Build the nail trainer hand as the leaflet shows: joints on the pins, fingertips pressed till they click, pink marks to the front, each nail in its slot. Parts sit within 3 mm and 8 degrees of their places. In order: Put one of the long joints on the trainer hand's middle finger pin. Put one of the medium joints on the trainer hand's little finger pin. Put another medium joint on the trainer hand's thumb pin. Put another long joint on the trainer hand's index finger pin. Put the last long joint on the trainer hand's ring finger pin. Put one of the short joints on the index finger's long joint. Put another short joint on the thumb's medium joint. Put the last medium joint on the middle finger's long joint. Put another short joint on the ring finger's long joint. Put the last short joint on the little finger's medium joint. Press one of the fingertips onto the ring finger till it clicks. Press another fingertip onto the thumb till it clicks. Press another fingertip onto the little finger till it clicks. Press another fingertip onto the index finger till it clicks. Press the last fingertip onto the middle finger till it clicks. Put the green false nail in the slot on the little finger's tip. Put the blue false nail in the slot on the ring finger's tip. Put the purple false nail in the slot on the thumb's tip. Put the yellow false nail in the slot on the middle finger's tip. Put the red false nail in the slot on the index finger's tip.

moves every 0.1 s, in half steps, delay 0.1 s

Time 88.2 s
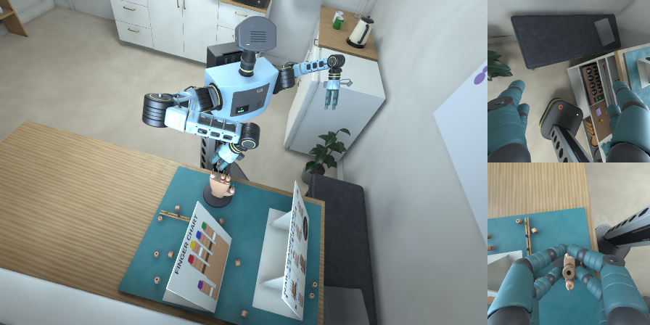C552 R506697401455588515534501594000t519491628i519505627m481515631r481486630e455643405 L655701515515585450453462420112t519566631i519434631m481434631r481566631e602703581

R500522502
R500528502
R498534501
R498546501
R498556501
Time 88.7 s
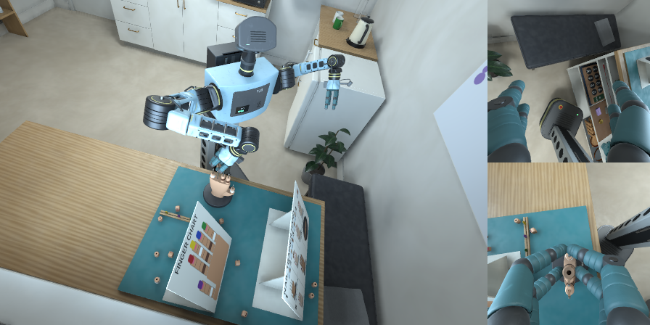C552 R506703401454587515534502594000t519491628i519505627m481515631r481486630e456644404 L655701515515585450453462420112t519566631i519434631m481434631r481566631e602703581

R498562501
R498562501
R498554501
R498542501
R498524501
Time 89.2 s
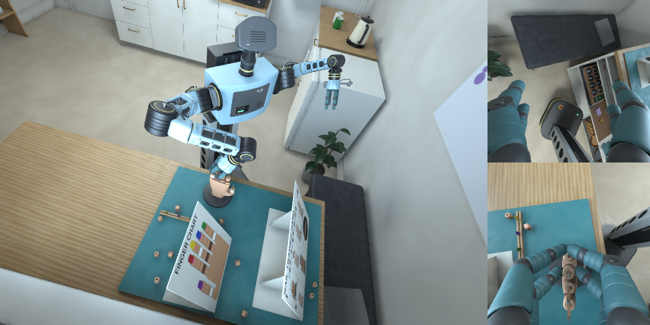C552 R506715401454587515534502594000t519491628i519505627m481515631r481486630e457648401 L655701515515585450453462420112t519566631i519434631m481434631r481566631e602703581

hold
hold
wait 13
Rt500497501i500503501m500493498r500507498
Rt500491502i500511503m500501500r500498500
Rt500486503i500517504m500508501r500491501
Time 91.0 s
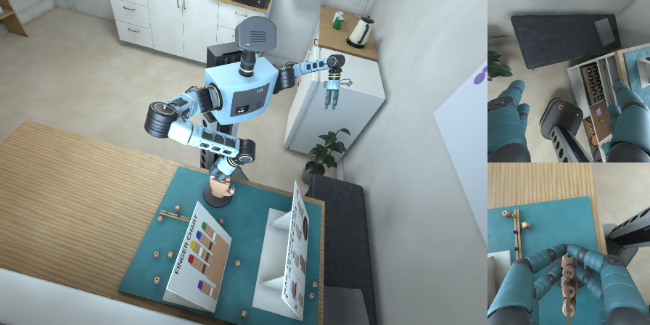C552 R506717401454588515534502594000t519491628i519506627m481515631r481485630e458649401 L655701515515585450453462420112t519566631i519434631m481434631r481566631e602703581

Rt500488502i500516503m500509500r500490500
Rm500508500
Rm500504500r500496500
Rr500499500
R500498502
